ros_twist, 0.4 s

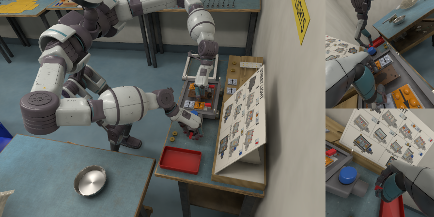R 752 -266 883, 0 0 -100, 100 3 0, 8, tips 22 44 153, 34 72 155, 9 73 154. L 712 19 871, 1 -2 -100, -14 99 -2, 27, tips 24 -25 135, 25 -91 136, 9 -54 81. Base. Camera 995 -906 1769, -35 61 -71, 91 39 -12

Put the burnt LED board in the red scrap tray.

right_twist: {linear: {x: -0.031, y: -0.130, z: 0.127}, angular: {x: 0.00, y: 0.00, z: -0.42}}
right_gripper: {position: 0.000}
right_thumb: {thumb_x: 0.000, thumb_y: 0.000, thumb_z: 0.000}
right_index: {index_x: 0.000, index_y: 0.000, index_z: 0.000}
right_middle: {middle_x: 0.000, middle_y: 0.000, middle_z: 0.000}
left_twist: {linear: {x: 0.001, y: -0.013, z: 0.112}, angular: {x: 0.03, y: -0.03, z: 0.00}}
left_gripper: {position: 0.025}
left_thumb: {thumb_x: 0.000, thumb_y: 0.007, thumb_z: 0.000}
left_index: {index_x: -0.002, index_y: -0.010, index_z: 0.002}
left_middle: {middle_x: 0.000, middle_y: -0.003, middle_z: 0.002}
cmd_vel: {linear: {x: 0.000, y: 0.000}, angular: {z: 0.000}}
